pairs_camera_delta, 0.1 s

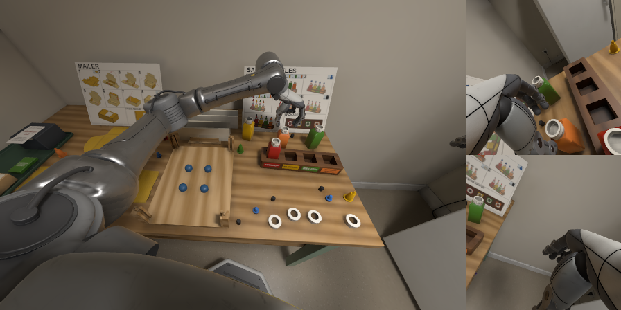R 573 12 365, 0 66 75, 33 -71 63, 104, tips 9 -10 133, 25 112 135, 6 113 135, -11 113 131. L 220 -129 631, 0 66 75, -99 8 -7, 54, tips 13 -16 134, 26 -86 135, 6 -85 135, -11 -43 71. Base. Camera 530, 0 -66 -75

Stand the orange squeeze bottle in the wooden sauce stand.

R: position x=+0 y=+0 z=+0 rotation rx=+0.0 ry=+0.1 rz=-0.1 middle middle_x=+0 middle_y=+0 middle_z=+0 | L: position x=+0 y=+5 z=+6 rotation rx=+0.1 ry=-0.1 rz=-0.1 grip=-1 thumb thumb_x=+0 thumb_y=-1 thumb_z=+0 index index_x=+0 index_y=+1 index_z=+0 middle middle_x=+0 middle_y=+1 middle_z=+0 ring ring_x=+0 ring_y=+0 ring_z=+0 | base forward=+0 left=+0 turn_left=+0.0
